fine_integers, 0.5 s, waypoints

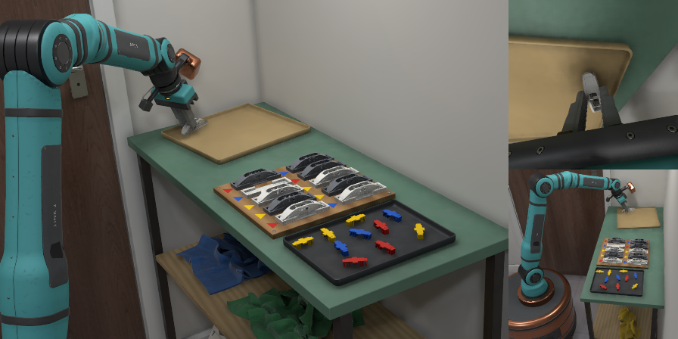R 616 589 33, 35 20 -91, -49 87 0, 20. Camera -30 -1305 761, 36 84 -40, 90 -43 -9
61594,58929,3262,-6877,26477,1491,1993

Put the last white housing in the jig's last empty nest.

61495,55319,8515,-6202,26579,1264,0
